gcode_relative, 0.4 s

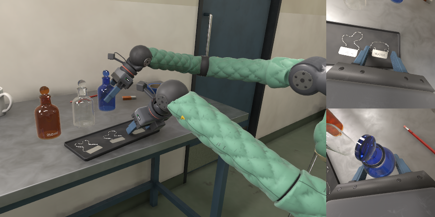R 720 -727 52, 65 -19 -74, -28 -96 0, 69. L 733 -469 21, 3 -71 -71, -100 -4 0, 60. Camera 1156 163 376, -59 -72 -35, -78 62 5

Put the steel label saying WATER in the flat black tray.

T1 G91 G1 X0.0 Y0.0 Z0.0 A0.0 B0.0 C0.0 S63.3
T2 G91 G1 X0.2 Y1.5 Z9.0
